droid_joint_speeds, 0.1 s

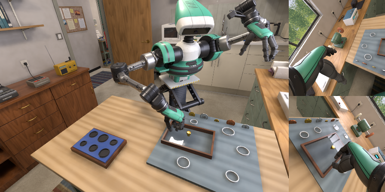R joints 61 84 -50 97 115 -67 -60, 487 -379 95, 6 -3 -100, 44 90 0, 5, tips 15 30 124, 16 57 124, 7 44 73, -10 41 65, -21 39 59. L joints 124 27 -73 98 79 -102 68, 493 27 363, 0 0 -100, -100 0 0, 96, tips 15 12 123, 21 -106 124, 4 -106 125, -13 -107 122, -28 -104 102. Torso joints 197. Base. Camera 905 -671 564, -81 31 -49, 39 92 -8

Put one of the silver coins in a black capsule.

[0.18, -0.67, 0.03, -0.02, -0.35, -0.35, 0.00, 0.98, 0.001, 0.020, -0.006, 0.003, -0.044, -0.010, 0.004, 0.000, -0.015, 0.001, 0.000, -0.013, -0.001, -0.001, -0.011, 0.00, 0.00, 0.00, 0.00, 0.00, 0.00, 0.00, 0.00, 0.000, 0.000, 0.000, 0.000, 0.000, 0.000, 0.000, 0.000, 0.000, 0.000, 0.000, 0.000, 0.000, 0.000, 0.000, 0.000, 0.000, 0.000, 0.00]
